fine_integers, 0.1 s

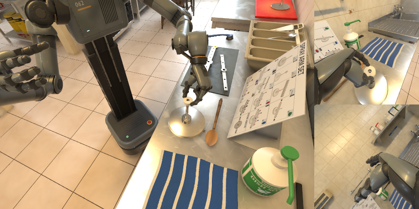R 546 -280 1349, 30 95 11, 93 -32 18, 96, tips 17 -13 122, 29 106 123, 6 107 125, -18 107 121. L 646 91 1022, -7 -50 -87, -100 1 8, 20, tips 18 -20 124, 26 -69 124, 6 -45 63, -14 -43 56. Base. Camera 955 -241 1529, -56 32 -76, 59 81 -9
54642,-27991,134897,-12697,-11248,-16329,9600,1684,-1274,12192,2906,10596,12350,560,10699,12462,-1797,10678,12108,64609,9102,102185,19147,-18861,4327,1996,1850,-2047,12363,2551,-6877,12438,560,-4510,6292,-1354,-4258,5628,0,0,0

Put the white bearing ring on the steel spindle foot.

54648,-27969,134901,-12697,-11249,-16330,9600,1682,-1267,12195,2905,10593,12350,560,10697,12462,-1797,10676,12109,64626,9098,100868,19153,-18862,4327,484,1982,-2832,12238,2446,-6128,12249,560,-4512,6283,-1338,-4224,5695,0,1,-3
